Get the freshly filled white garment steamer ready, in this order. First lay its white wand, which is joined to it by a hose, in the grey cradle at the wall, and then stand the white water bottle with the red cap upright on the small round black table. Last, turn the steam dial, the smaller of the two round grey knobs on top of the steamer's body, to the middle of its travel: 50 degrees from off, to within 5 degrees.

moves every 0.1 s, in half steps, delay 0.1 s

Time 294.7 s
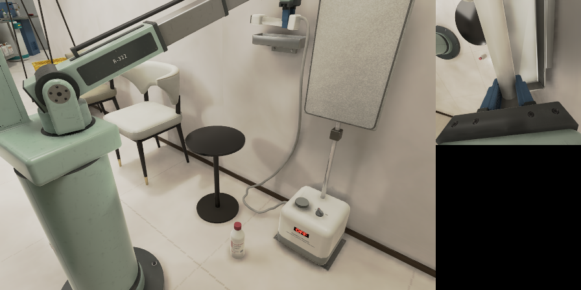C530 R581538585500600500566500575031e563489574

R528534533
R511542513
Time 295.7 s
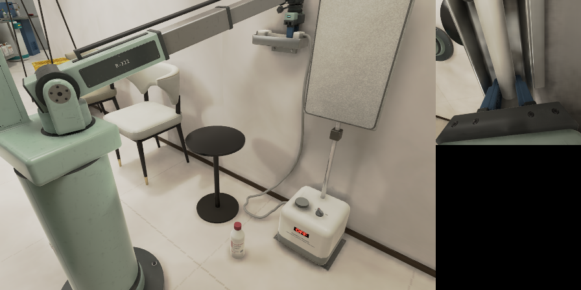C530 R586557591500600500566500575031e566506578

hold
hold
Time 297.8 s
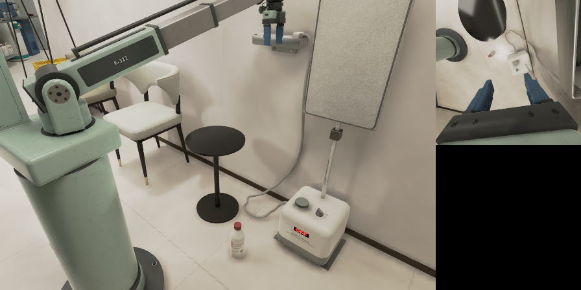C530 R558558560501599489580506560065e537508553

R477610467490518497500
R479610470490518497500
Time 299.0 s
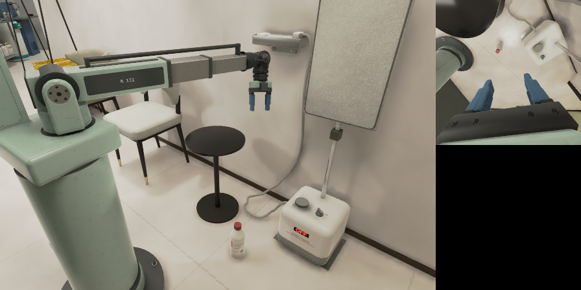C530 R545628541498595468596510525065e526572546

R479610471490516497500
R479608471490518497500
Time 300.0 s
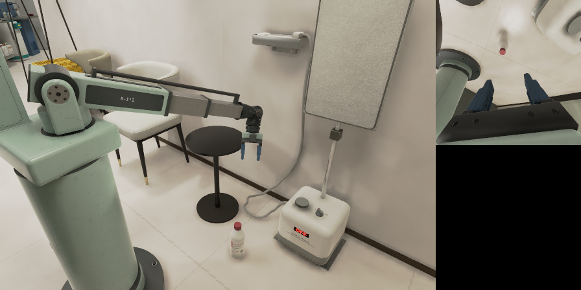C530 R535686525490588453599508492065e521626539

R479610470490516499500
R481606468490516499500
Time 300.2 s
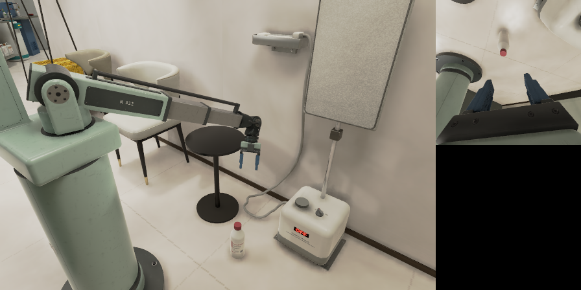C530 R532697522487586451599506486065e520637538

R480608466490518497500
R480604466492518497500
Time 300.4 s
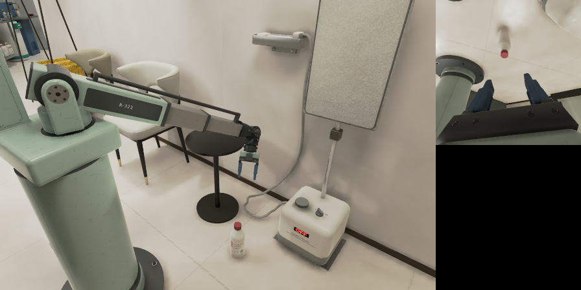C530 R530709518485584448598505479065e520648536

R480608464492518497500
R482604464490516499500
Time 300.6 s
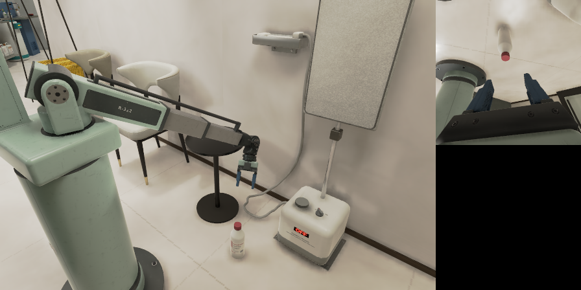C530 R528720514482583447596503473065e520659534

R482596466490514499500
R485582470492512497500
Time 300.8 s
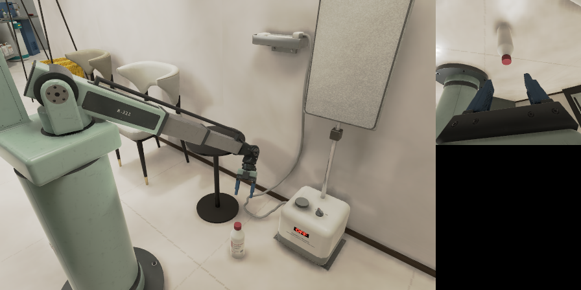C530 R526731510480581445595502468065e520670532

R490554479496510498500
R493534487498506500500
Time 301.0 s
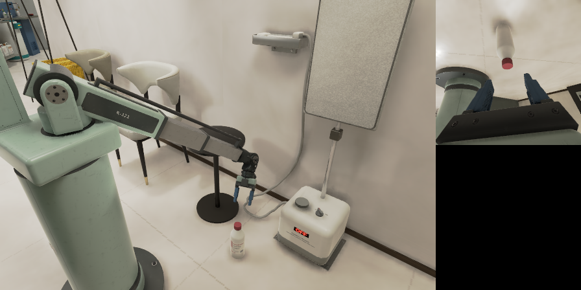C530 R525737508478580444593500464065e520677530

R497514494
hold
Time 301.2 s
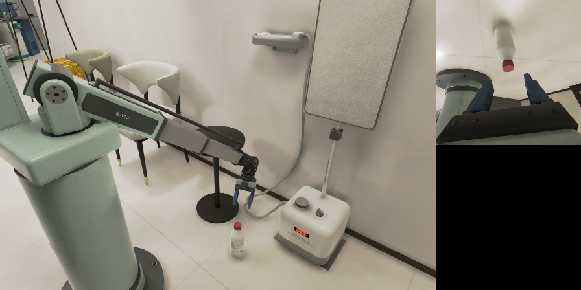C530 R525739507478580444593500463065e520678529

R500500500
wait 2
R497512492
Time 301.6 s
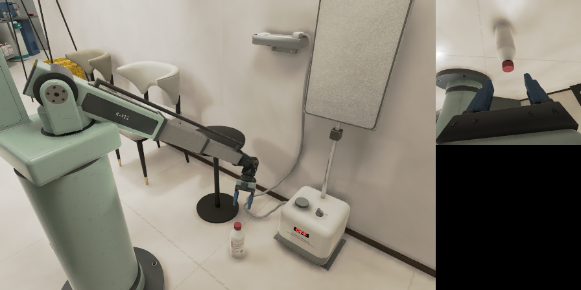C530 R525739507478580444593500463065e520678529

R492526479
R486544466
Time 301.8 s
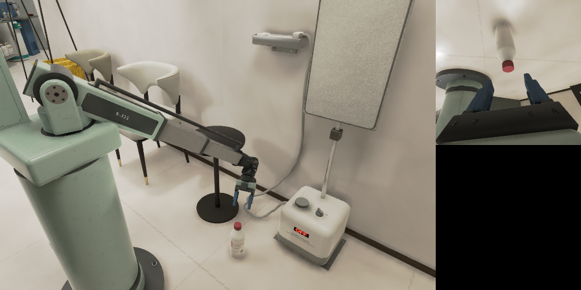C530 R524741506478580444593500463065e519681528

R483556458500502500492
R483560458
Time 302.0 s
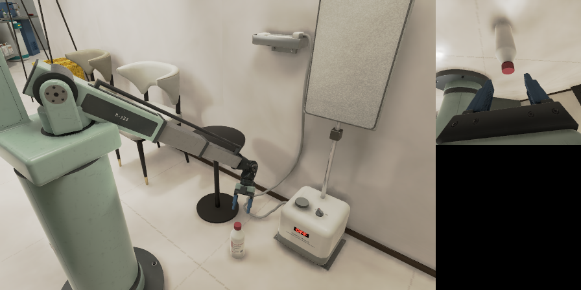C530 R523746502477580444593500463065e518686524

R482558460500500500500
R488548466
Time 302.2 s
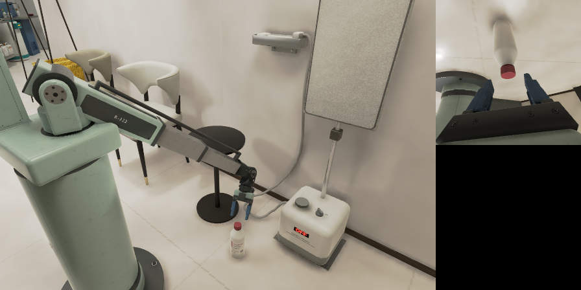C530 R520754497477580444593500462063e516692520

R489538473
R492528481
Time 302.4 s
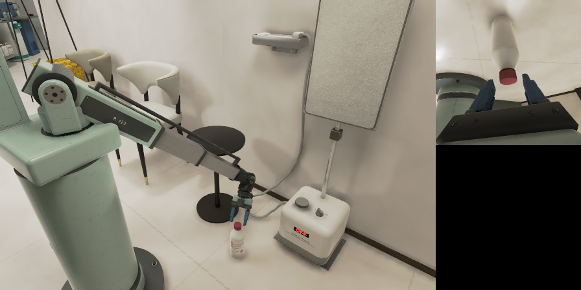C530 R519758494477580444593500463057e515695517

R494522485
R497512492
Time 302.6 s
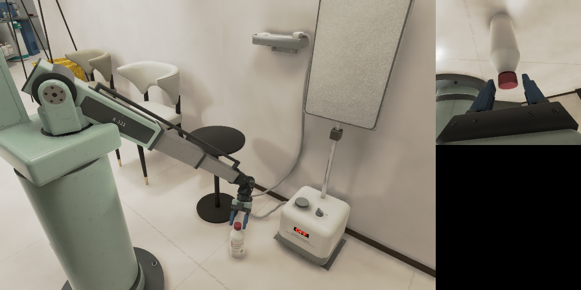C530 R519760492477580444593500463057e515698516

hold
hold
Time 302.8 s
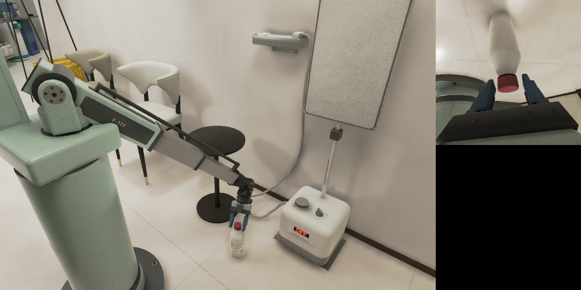C530 R518761491477580444593500463057e515698515

R500498500500500500460
R500500500500500500460
R500500500500500500460
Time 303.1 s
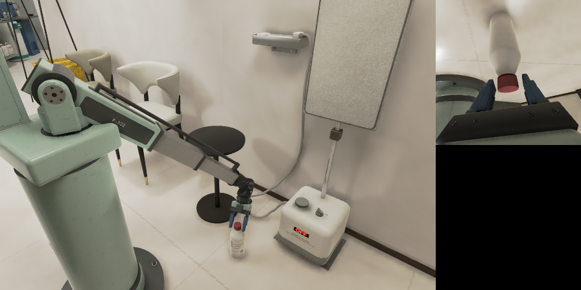C530 R518761491477580444593500463057e515698515

hold
R500500500500500500460
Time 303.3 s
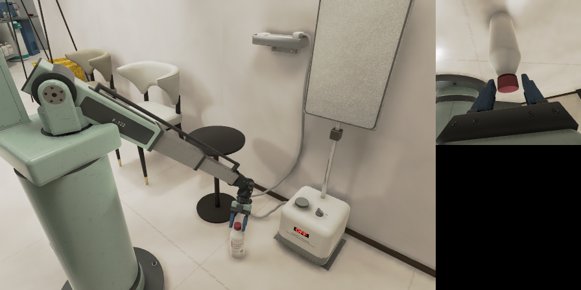C530 R518761491477580444593500463041e515698515

R500500500500500500460
R500500500500500500463
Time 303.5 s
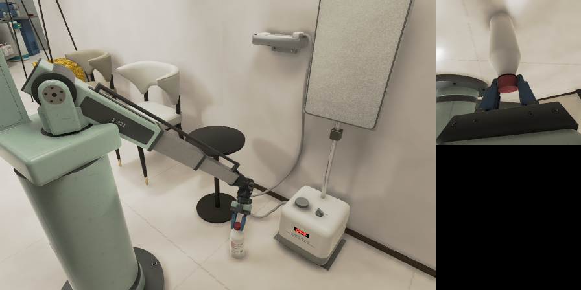C530 R518761491477580444593500463037e515698515

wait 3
R500476500
R500450500500496500500
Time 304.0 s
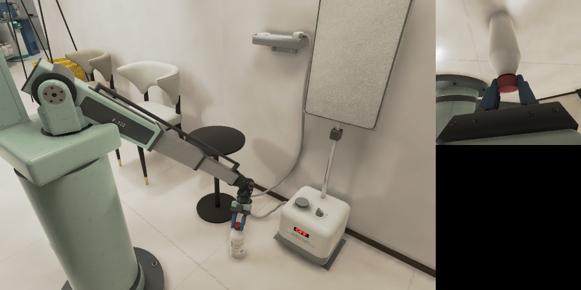C530 R518761491477580444593500463037e515697515

R502416498500484500500
R504394498500472500500
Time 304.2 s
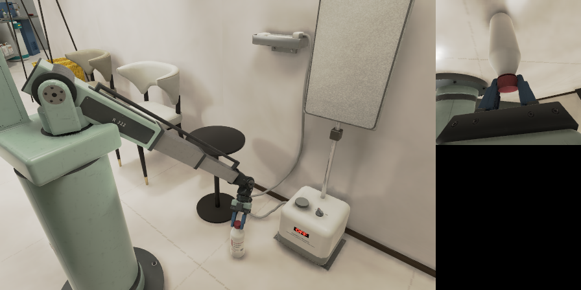C530 R518754491479580444594500465037e513690515

R506384501500466500500
R506382501498464500500
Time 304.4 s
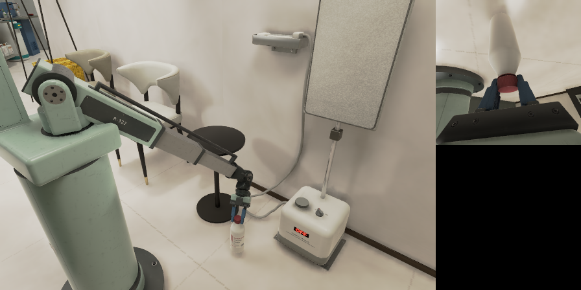C530 R519743491485580442597500476037e509678516

R504382500498464500500
R504380498500464500500
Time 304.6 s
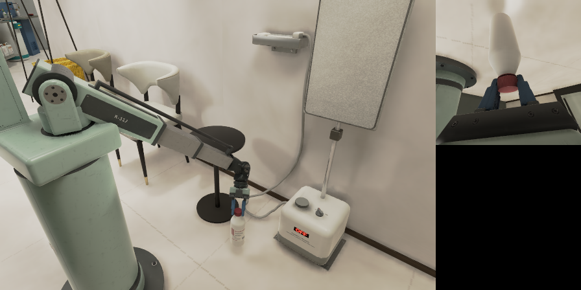C530 R520731491493580440599500489037e505667516

R506380499500464500500
R506386501498466500500
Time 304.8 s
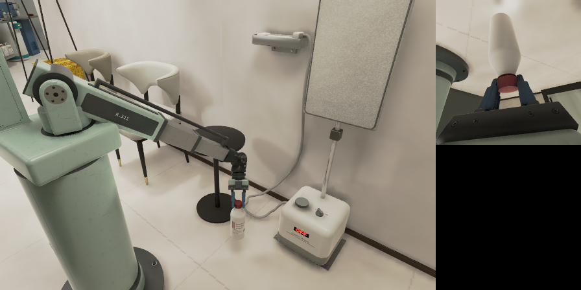C530 R520719491501580440600500502037e500656515

R506384503498464500500
R506386503500464500500
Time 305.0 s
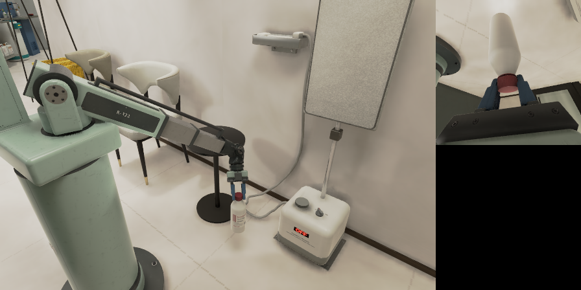C530 R521706491508580441599500515037e496644515

R504384500500466500500
R504382500500466498500
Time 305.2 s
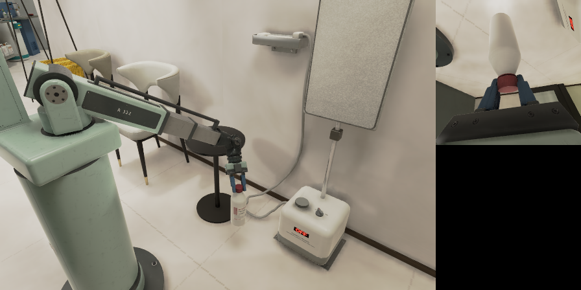C530 R521691491518580443595501530037e492633513

R506384501500464498500
R506384501498464500500
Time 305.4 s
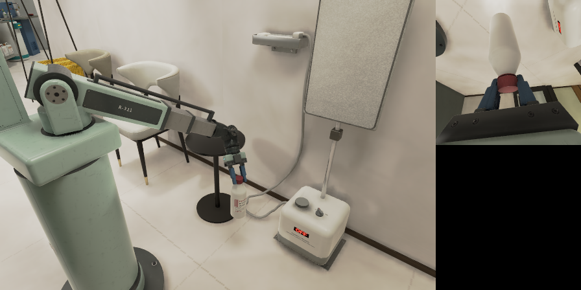C530 R522682492524580445592500540037e488622511

R506384503498464500500
R506382505498464498500
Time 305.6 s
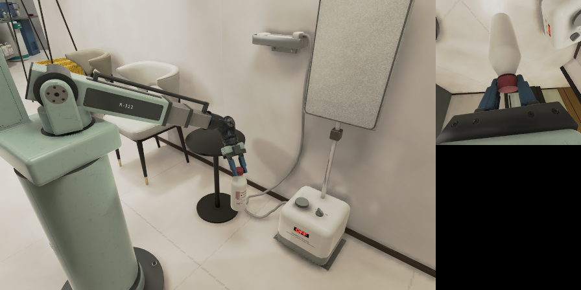C530 R522670492530580449586501551037e484611509

R503384506500464498500
R501386510500464498500
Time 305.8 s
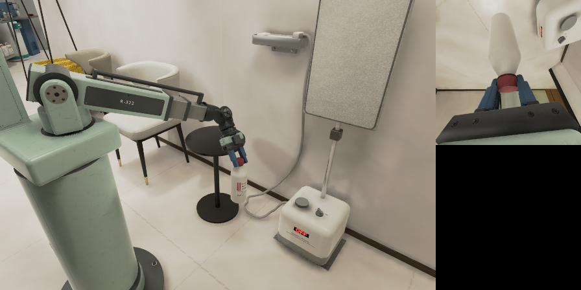C530 R523658492537580453578500562037e480601507

R498392518500462498500
R497398528498460498500
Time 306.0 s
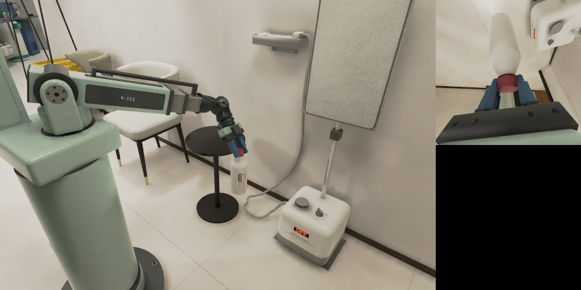C530 R523644494545580461566500575037e476591505

R494410538498460498500
R491418545498460498500
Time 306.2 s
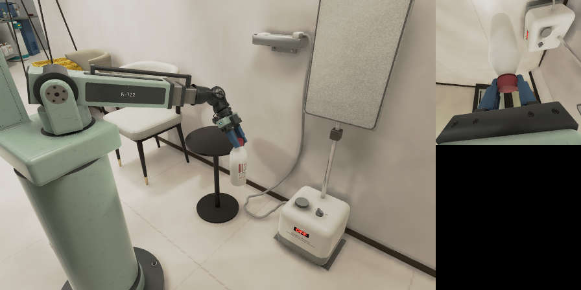C530 R522634498550580467555500584037e472583504

R490428555500460498500
R489436565500460500500
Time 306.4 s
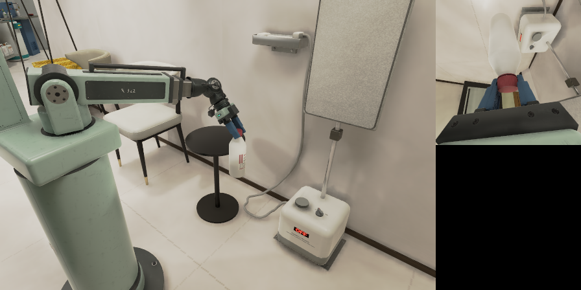C530 R521627504554580475542500591037e469577505

R486448575500462500500
R480456584500460498500
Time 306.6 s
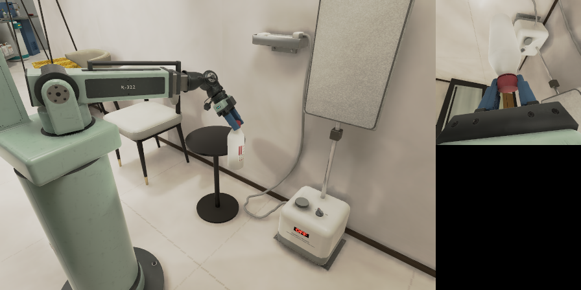C530 R520622509556580481532500595037e466572508

R476466588500460498500
R469476597500460498500
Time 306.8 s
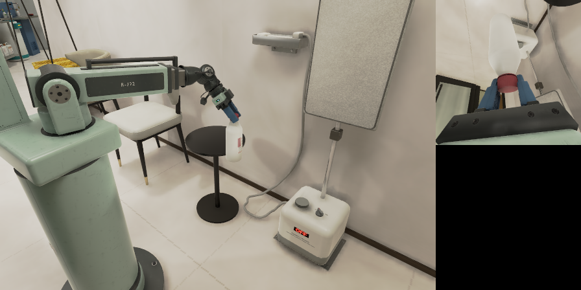C530 R518618518559580489518500598037e463569511

R464486603500462500500
R459494610500462500500
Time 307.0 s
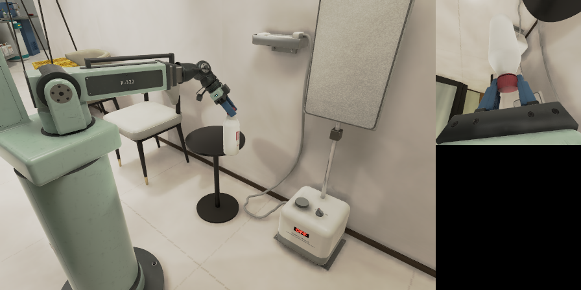C530 R513616531560580499501500600037e459568516

R457502612500462500500
R458506610502462500500
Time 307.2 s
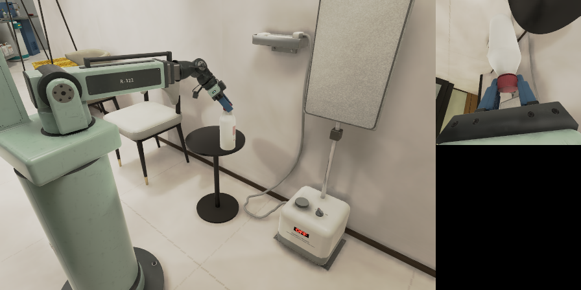C530 R510616540560580505491500600037e456569522

R457508612502464500500
R459508612500464500500
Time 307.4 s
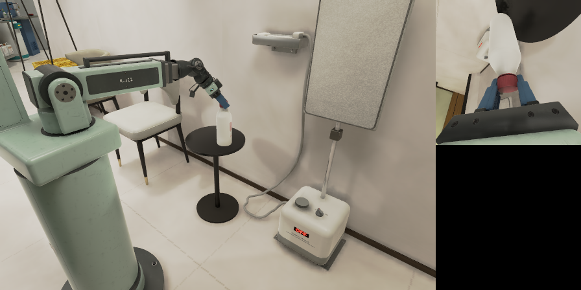C530 R504617554558580516474500597037e454569527

R459508614500464500500
R461506610500464500500
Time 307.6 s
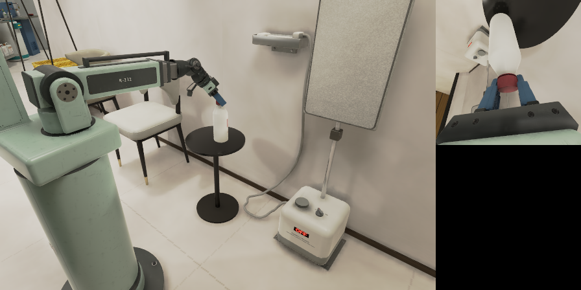C530 R501618564556580521464500593037e452570534

R462506602500468500500
R468506587500472500500
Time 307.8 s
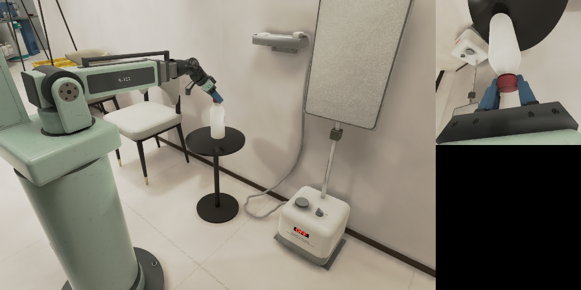C530 R496619578552580529451500587037e451571541

R477504562502480500500
R488500535502488500500
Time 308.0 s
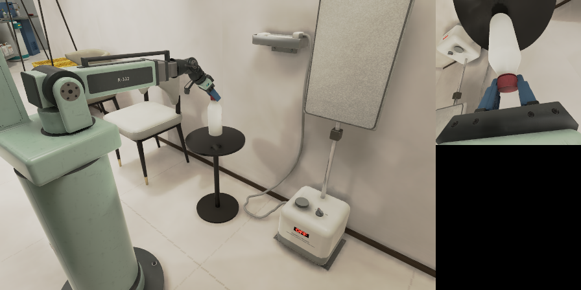C530 R494620585550580534444500583037e450572546

R494498513
R498498504
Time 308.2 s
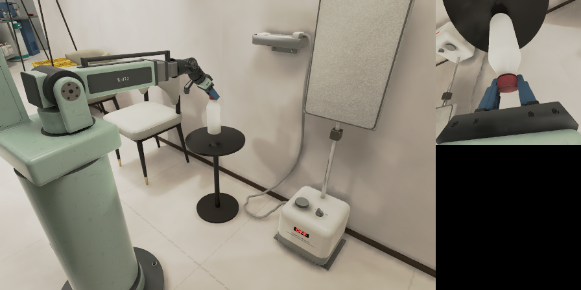C530 R493620587549580535442500581037e450572547

hold
hold
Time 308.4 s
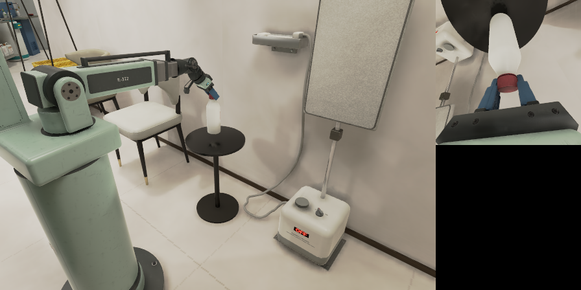C530 R493621587549580535442500581037e450572547

hold
R498512498
R498528498
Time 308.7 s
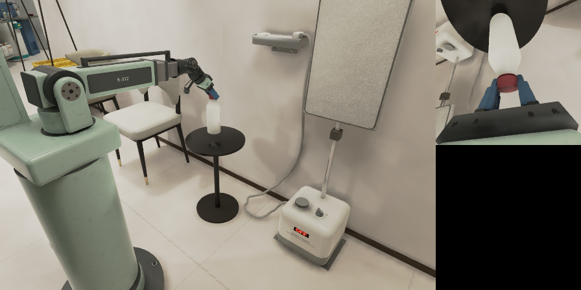C530 R493621587549580535442500581037e450573547

R498536500
R498532500
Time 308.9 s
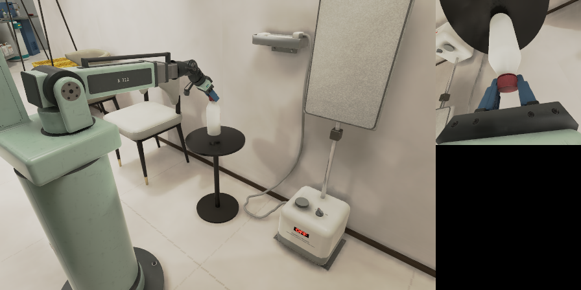C530 R493625587549580535442500581037e450577547

R498524500
R500512500
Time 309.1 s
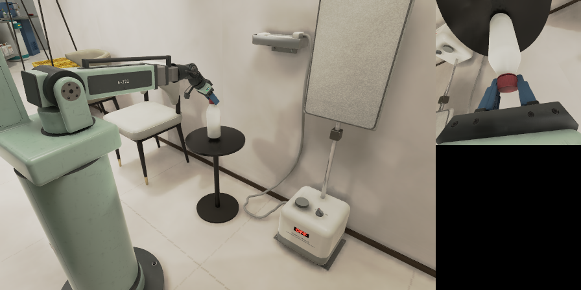C530 R493629587549580535442500581037e450580547

R500506498
R500508498500500500523
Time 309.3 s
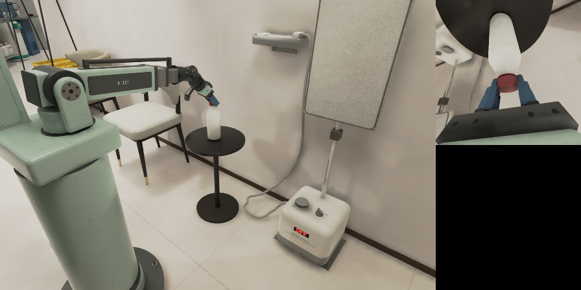C530 R493630587549580535442500581037e450580547

hold
hold
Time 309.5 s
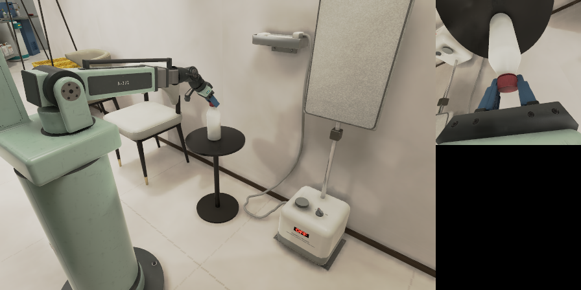C530 R493631587549580535442500581037e450581547

hold
hold
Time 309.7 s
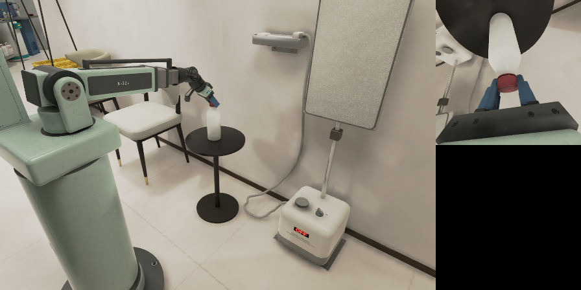C530 R493631587549580535442500581040e450581547

hold
hold
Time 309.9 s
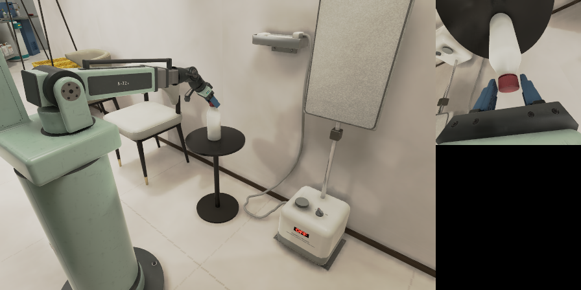C530 R493631587549580535442500581058e450581547

hold
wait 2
R492478495
